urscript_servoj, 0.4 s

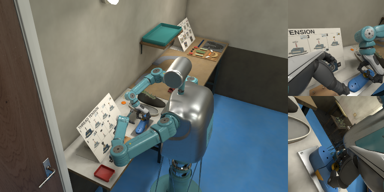R joints 89 23 -101 93 117 -89 -128, 359 -89 78, -3 17 -99, -98 -21 0, 16, tips 17 25 107, 17 69 108, 6 43 73. L joints 80 62 -84 132 63 -41 85, 403 81 187, -24 -67 -70, -97 18 16, 85, tips 15 3 125, 21 -96 125, 4 -96 126. Torso joints 296. Base. Camera -251 1302 1405, 32 -74 -59, -91 -41 2
servoj([1.5547, 0.4002, -1.7675, 1.6180, 2.0420, -1.5555, -2.2407]) # right
rq_move(213) # right
set_thumb([0.017, 0.025, 0.107]) # right
set_index([0.017, 0.069, 0.108]) # right
set_middle([0.006, 0.043, 0.073]) # right
servoj([1.3932, 1.0790, -1.4700, 2.3095, 1.1065, -0.7090, 1.4791]) # left
rq_move(30) # left
set_thumb([0.015, 0.003, 0.125]) # left
set_index([0.021, -0.096, 0.125]) # left
set_middle([0.004, -0.096, 0.126]) # left
set_torso([0.296])
set_base([0.000, 0.000, 0.0000])

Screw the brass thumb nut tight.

servoj([1.5988, 0.3083, -1.8315, 1.5867, 2.0265, -1.5971, -2.1216]) # right
rq_move(212) # right
set_middle([0.006, 0.044, 0.074]) # right
servoj([1.3922, 1.0782, -1.4704, 2.3088, 1.1051, -0.7085, 1.4796]) # left
rq_move(29) # left
set_thumb([0.016, 0.004, 0.125]) # left
set_middle([0.004, -0.097, 0.126]) # left
